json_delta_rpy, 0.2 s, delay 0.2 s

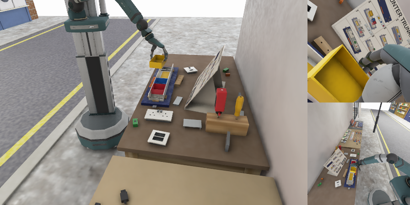R 452 581 182, 18 -7 -98, 34 94 0, 79, tips 15 0 124, 24 94 126, 6 94 126. Base. Camera 1784 488 688, -84 3 -54, 6 100 -3

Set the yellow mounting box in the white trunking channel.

{"arm": {"grip": 0.67}, "base": {"forward": -4.9, "left": 0.0, "turn_left": 0.1}}
